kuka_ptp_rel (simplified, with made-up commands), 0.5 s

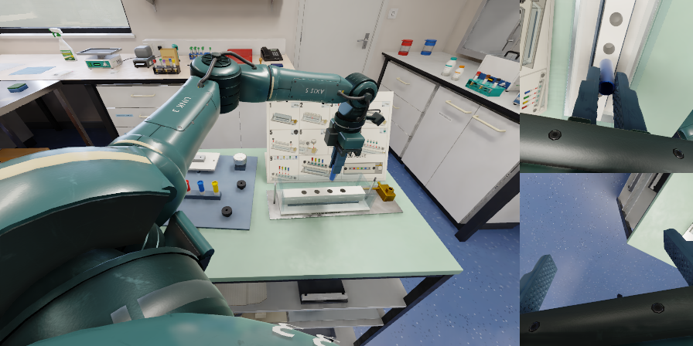R joints 151 25 -120 87 -38 97 -130, 397 -127 442, 0 0 -100, 0 100 0, 110. L joints 99 39 -106 74 -80 83 -6, 559 264 144, -1 0 -100, -63 -77 1, 15. Torso joints 477. Base. Head 47 40. Camera 87 62 514, 52 56 -64, 74 -68 0

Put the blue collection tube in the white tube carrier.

L: PTP_REL {A1 -4.08, A2 -7.74, A3 0.35, A4 -9.60, A5 -0.25, A6 -2.02, A7 -1.39}
L: GRIP(0.3)
